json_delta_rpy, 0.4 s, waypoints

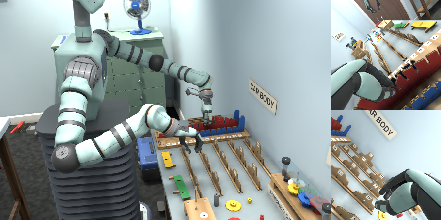R 403 -392 147, 21 2 -98, 98 8 21, 12, tips 13 27 105, 18 52 105, 4 52 105. L 522 -31 49, -5 -9 -100, -11 99 -8, 0, tips 13 -33 105, 18 -44 106, 3 -45 105. Base. Camera 265 -1309 751, 5 90 -43, 100 -8 -5

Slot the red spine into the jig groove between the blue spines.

{"right": {"position": {"x": 0.3, "y": 0.1, "z": -0.1}, "thumb": {"thumb_x": 0.1, "thumb_y": 0.0, "thumb_z": 0.0}, "index": {"index_x": 0.0, "index_y": 0.7, "index_z": -0.3}, "middle": {"middle_x": 0.0, "middle_y": 0.5, "middle_z": -0.4}}, "left": {"position": {"x": -3.8, "y": 0.2, "z": -4.9}, "rotation": {"roll": 0.0, "pitch": -1.1, "yaw": 0.0}, "thumb": {"thumb_x": 1.1, "thumb_y": -12.3, "thumb_z": -4.7}, "index": {"index_x": -1.0, "index_y": 7.9, "index_z": -3.2}, "middle": {"middle_x": 0.3, "middle_y": 3.9, "middle_z": -1.8}}, "base": {"forward": 0.0, "left": -0.1, "turn_left": 0.0}}
